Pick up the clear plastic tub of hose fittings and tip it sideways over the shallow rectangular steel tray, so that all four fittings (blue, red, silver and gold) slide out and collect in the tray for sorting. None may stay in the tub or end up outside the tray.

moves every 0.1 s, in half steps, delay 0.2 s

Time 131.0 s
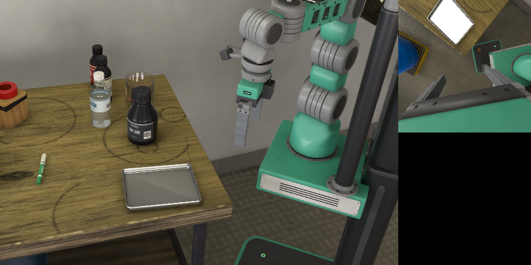C536 R541689515500600500536500593110e602630585

hold
R493498503498500501500
R482494509497500503500
R462486520493498508500
R442482534490498513500
R420480554488498517500
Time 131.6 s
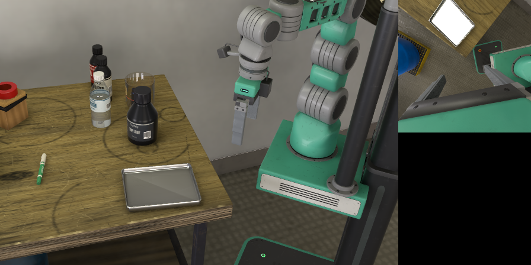C536 R539688516499600498536502593110e602630585

R404480572488498520500
R400484586490500523500
R402488598495504525500
R408492606497506525500
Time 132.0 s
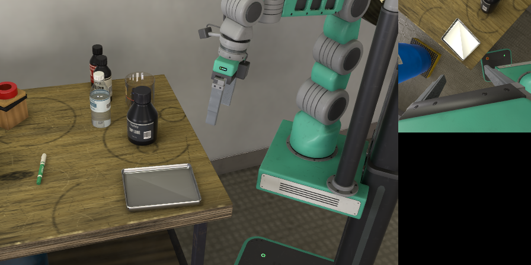C536 R521684528486598490533515593110e605630589

R414496613499506527500
R422502620503506526500
R433506624506506526500
R440512629509504526500
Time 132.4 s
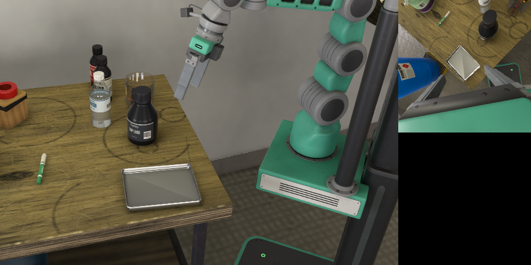C536 R502682550469594487533524591110e609630590

R448516632510498525500
R458522632512492524500
R465526631513486523500
R474532629515482521500
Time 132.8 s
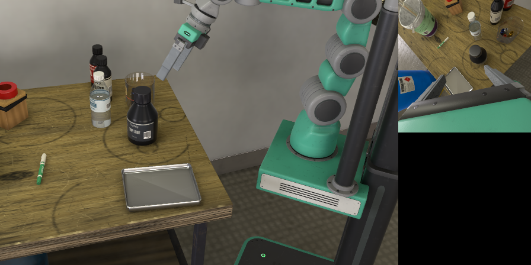C536 R489685577453588491528525593110e613631589

R481538632516480523500
R488544628516476523500
R493550624516474523500
R498560618516476523500
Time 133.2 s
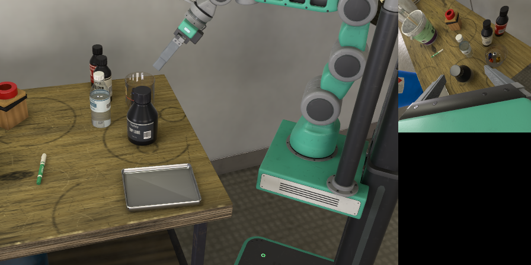C536 R483692604440580491511519598110e613631586

R502566614516478523500
R502566598515482521500
R502564578514486517500
R501554556511492514500
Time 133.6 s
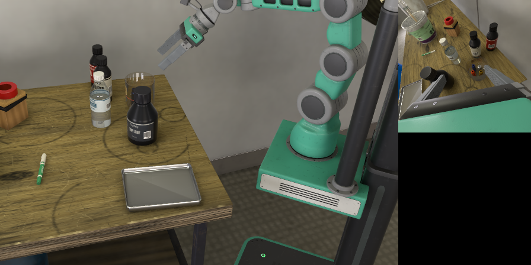C536 R482705628430570487490508599110e604632589

R501536536508498509500
R501520517504500505500
hold
hold
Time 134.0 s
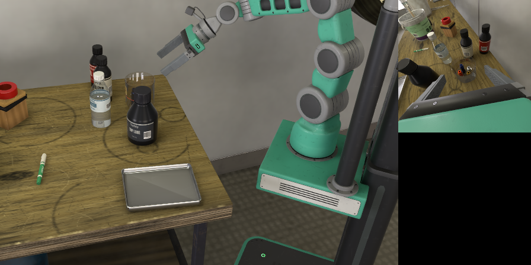C536 R482714639425565488484501599110e597633597

hold
R495506494501500502500
R490516488501498504500
R477528488499498506500
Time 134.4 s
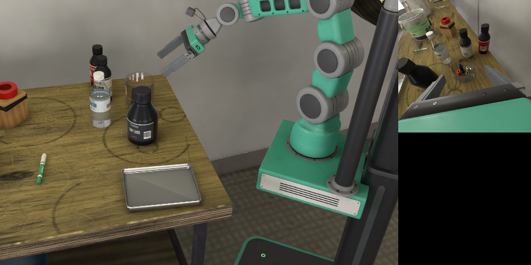C536 R482715639424564488484500599110e597633597

R467540491499498508500
R458548493499500508500
R457550494499500511500
R454550494497500513500
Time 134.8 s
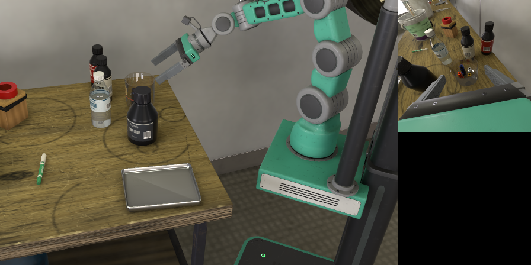C536 R477722637422561487483500599110e593635600

R452548495497502513500
R455542495500502513500
R459536494500500513500
R463530496499500511500
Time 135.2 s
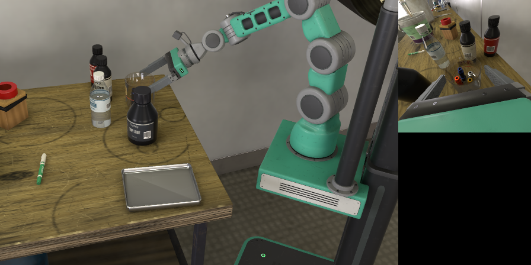C536 R467732635417554486483500599110e584639608

R468526495498500510460
R478516495499500506460
R487508497500500503460
R494502499500502503500
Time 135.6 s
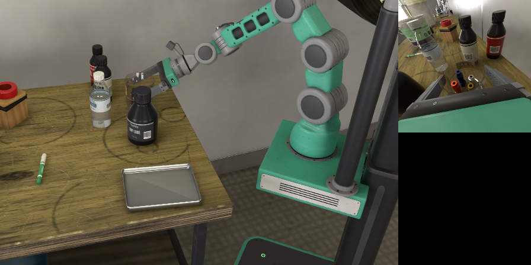C536 R459739634413548485483500599110e575645613

R497502500500500503460
R500502500500500500490
R500502500500500500490
R500502500500500500490
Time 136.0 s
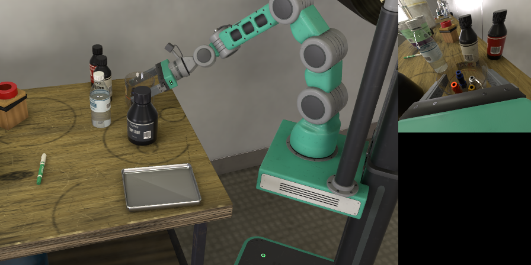C536 R458739634413547485483500599097e575646614

hold
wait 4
R500488500
R502470499
R506436498
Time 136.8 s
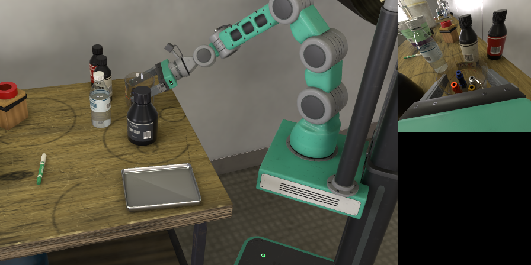C536 R458739634413547485483500599097e575646614

R514412491
R523390484
R530380476
R534376465
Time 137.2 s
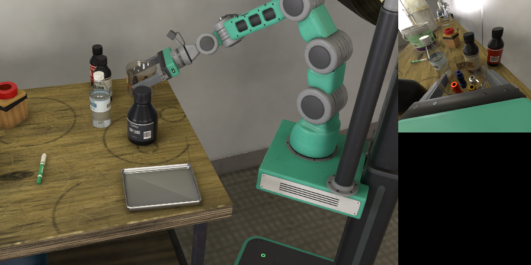C536 R460725633413547486483500599097e581641609

R535380454500498500500
R536386440500494500500
R536394427500492500500
R535408413500492500500
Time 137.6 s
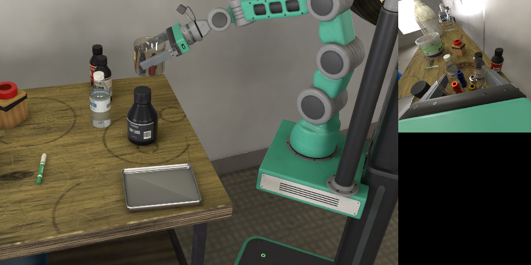C536 R468699625413547485483499599097e596634595

R532420400500490500500
R526438386498490501500
R520460376498488501500
R515482369497488500500
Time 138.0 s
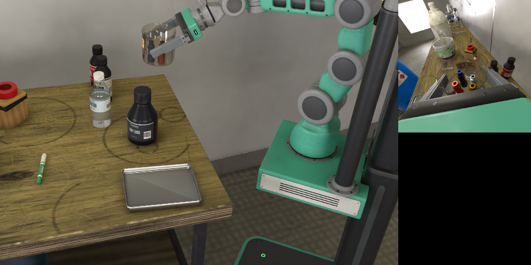C536 R475681605414546480477499597097e612632584

R511500367496490498500
R507518368487496497500
R505532373478502495500
R503546377470506491500
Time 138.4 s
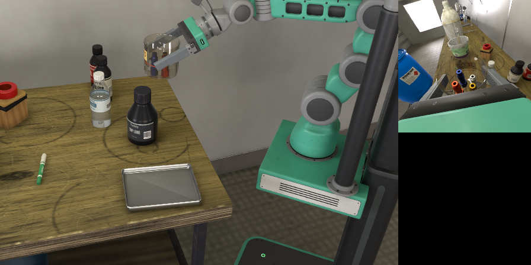C536 R479678578416546473471502596097e625635583

R501554381466508489500
R501562383464510488500
R499568388462512487500
R500574392460514486500
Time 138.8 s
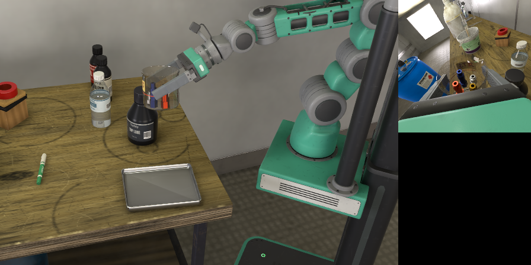C536 R480688552417546467477525594097e625635591

R500582392459516484500
R501584396456518484500
R500584402455518482500
R504580412454520481500
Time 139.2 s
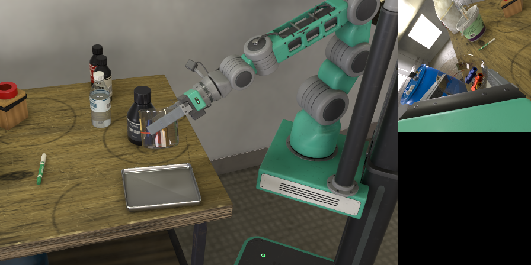C536 R480704528419545463492553584097e613633593

R504576419454522481500
R505562437458520483500
R505550452463518483500
R503532469473512489500
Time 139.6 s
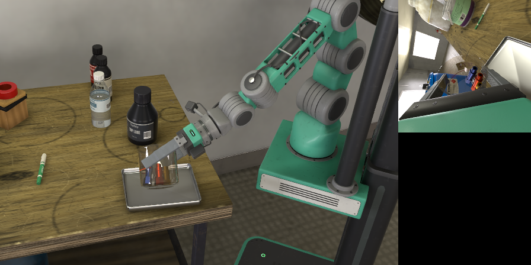C536 R482721510420545461512577563097e597635583

R502520483484508493500
R501508492
hold
hold
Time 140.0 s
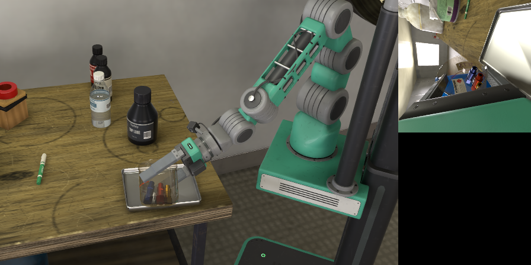C536 R482727504420544460523585547097e592637577

R500498503
R500498503497500500500
R498502501493504498500
R498506504485508494500
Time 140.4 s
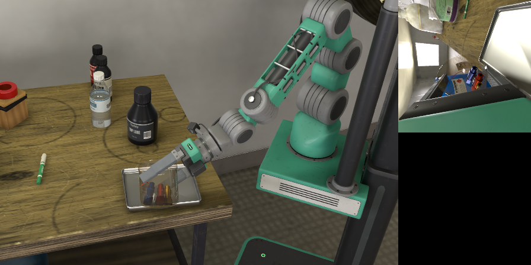C536 R482727504420544460524585547097e592637576

R495508507473514489500
R493508513462520487500
R491508515455522485500
R493510516455522485500
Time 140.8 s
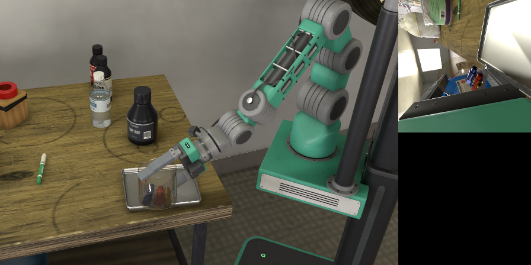C536 R481729505419543460532589532097e591638576

R494508518456520487500
R495506517460518489500
R497504515467514491500
R499504514472512491500
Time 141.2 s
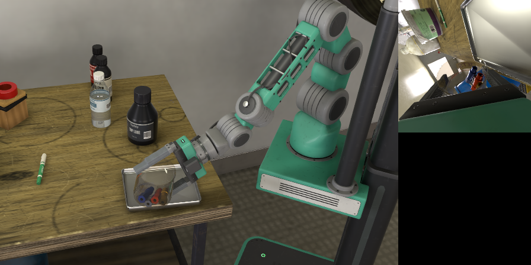C536 R480731509418539459544590496097e589639576

R499502511475510492500
R500502510477510493500
R500504510479508494500
R500504510479508494500
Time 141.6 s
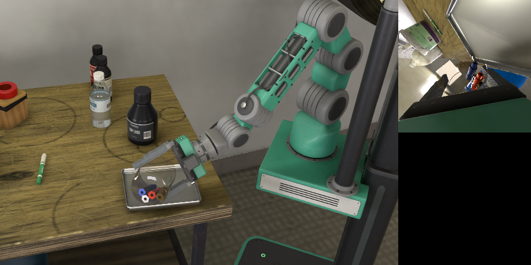C536 R479731511417536458549583474097e589639576

R500504510479508494500
R500502510479508494500
R500502510479508494500
R500500510479508494500
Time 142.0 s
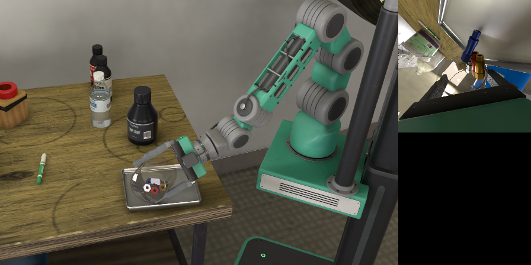C536 R479732513416534458551576459097e588640576

R502496509479508494500
R502490506478508492500
R501478502479506494500
R499472498481506495500
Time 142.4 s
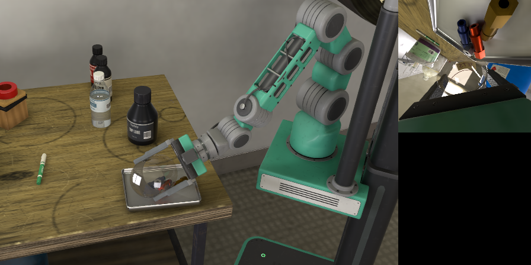C536 R479732515415532458552565445097e588640577

R499476498486504496500
R500484497493502498500
R499490498497502500500
R500496500
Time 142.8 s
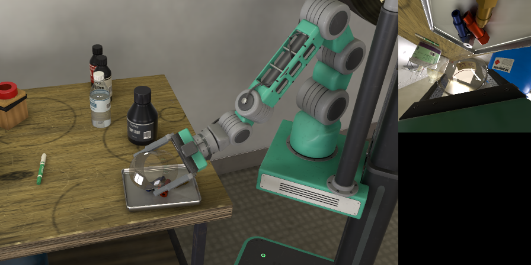C536 R479727515415530457552556436097e591639579

hold
hold
R498490507508496504500
R498478517519492508500
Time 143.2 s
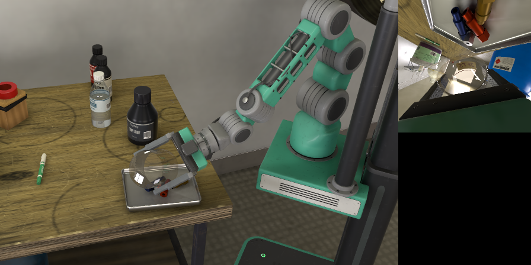C536 R479726515415530458552555435097e591639579

R498456535537488514500
R497436554554484518500
R497422569564480522500
R498418577569476524500
